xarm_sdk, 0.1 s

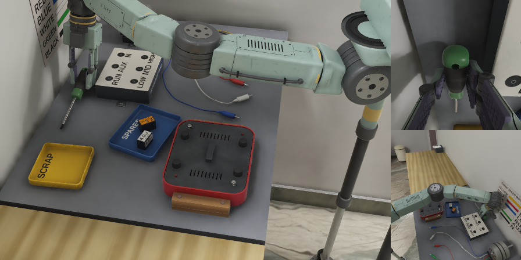R 858 -241 39, 13 24 -96, -95 29 -5, 31. Base. Camera 659 885 886, -6 -73 -68, -100 8 0
arm.set_servo_cartesian([858.5, -241.2, 38.9, -176.9, 15.3, -106.2])
arm.set_gripper_position(222)
base.move(0.0, 0.0, 0.0)

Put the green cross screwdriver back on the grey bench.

arm.set_servo_cartesian([859.3, -244.3, 28.3, -177.9, 14.0, -106.4])
arm.set_gripper_position(1)
base.move(0.0, -0.1, 0.0)
